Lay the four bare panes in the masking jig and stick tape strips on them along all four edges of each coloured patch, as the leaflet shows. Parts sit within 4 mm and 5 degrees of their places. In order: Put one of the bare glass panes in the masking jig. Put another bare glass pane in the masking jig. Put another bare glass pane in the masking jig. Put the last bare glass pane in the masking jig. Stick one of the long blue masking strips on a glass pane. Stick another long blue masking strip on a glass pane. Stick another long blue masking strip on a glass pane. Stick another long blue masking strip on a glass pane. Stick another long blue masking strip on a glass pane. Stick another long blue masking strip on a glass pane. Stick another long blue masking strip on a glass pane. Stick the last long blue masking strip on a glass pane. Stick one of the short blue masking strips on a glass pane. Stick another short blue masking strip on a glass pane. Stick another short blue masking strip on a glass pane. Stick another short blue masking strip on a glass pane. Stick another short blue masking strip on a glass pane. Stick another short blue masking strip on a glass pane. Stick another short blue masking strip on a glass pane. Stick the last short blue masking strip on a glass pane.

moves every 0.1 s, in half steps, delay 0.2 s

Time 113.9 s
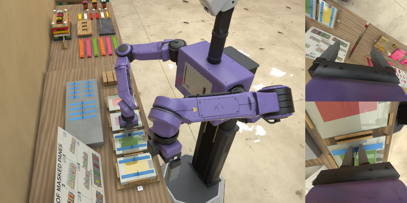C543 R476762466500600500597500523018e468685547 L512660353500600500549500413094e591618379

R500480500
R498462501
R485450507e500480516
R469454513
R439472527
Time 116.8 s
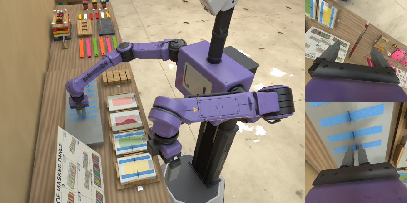C543 R406759498500600500597500523018e468684550 L512660353500600500549500413094e591618379

R500502500
hold
hold
R498500501498500501500
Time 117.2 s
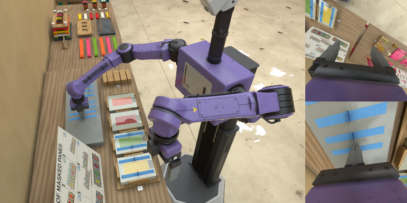C543 R407762498500600500597500523001e468685550 L512660353500600500549500413094e591618379

R498498501498500507500
R498492501496500514500
R500474500
R500454500498500504500
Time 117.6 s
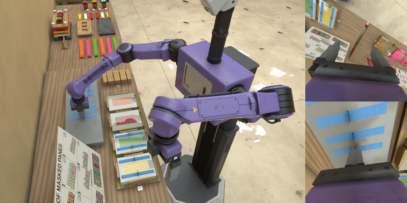C543 R406762498498600500597502523001e469685552 L512660353500600500549500413094e591618379

R502428499501500494500e497478505
R506414498502500490500e496474501
R523418494502500490500
R548438489502500493500
